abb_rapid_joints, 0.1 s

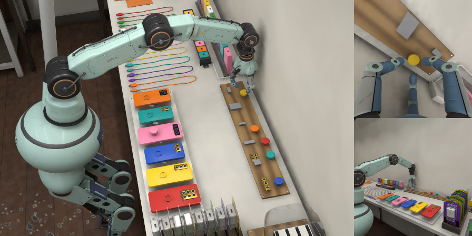R joints -4 56 46 -1 68 -96, 657 48 63, 0 -1 -100, -18 98 -1, 44, tips 0 -30 146, 26 15 146, -26 15 147. Torso joints 243. Base. Camera 210 -1424 1458, 8 69 -72, 98 -17 -6
MoveAbsJ [-4.2,56.3,46.1,-1.1,68.4,-95.7], vmax, fine, tool0;
g_MoveTo 43.7;
Set_thumb [0.0,-30.0,146.3];
Set_index [25.8,15.1,146.3];
Set_middle [-25.7,14.8,146.7];
Set_torso [243.4];
Set_base [0.0,0.0,0.0];

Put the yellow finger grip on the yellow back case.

MoveAbsJ [-4.2,56.9,46.6,-1.1,67.3,-95.9], vmax, fine, tool0;
Set_thumb [0.0,-30.0,145.9];
Set_index [25.9,15.2,146.2];
Set_middle [-25.5,14.8,146.7];
